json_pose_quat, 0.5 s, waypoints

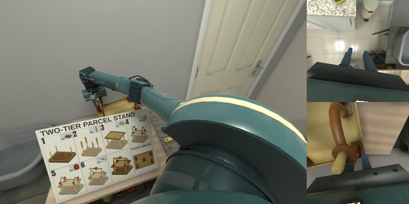R 651 -351 987, 12 -6 -99, 39 92 0, 20. L 456 456 1165, 20 18 -96, 65 -76 -1, 34. Base. Head -56 36. Camera 78 -73 1414, 45 -67 -59, -83 -55 0
{"right": {"position": [0.651, -0.351, 0.987], "rotation": [0.065, 0.198, 0.978, -0.015], "gripper": 0.020}, "left": {"position": [0.456, 0.456, 1.165], "rotation": [0.049, -0.930, -0.340, -0.126], "gripper": 0.034}, "base": [0.000, 0.000, 0.000], "head": [-0.984, 0.630]}

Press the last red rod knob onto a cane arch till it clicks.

{"right": {"position": [0.652, -0.352, 0.963], "gripper": 0.000}, "left": {"position": [0.456, 0.457, 1.165], "rotation": [0.050, -0.930, -0.341, -0.126]}, "head": [-0.982, 0.630]}
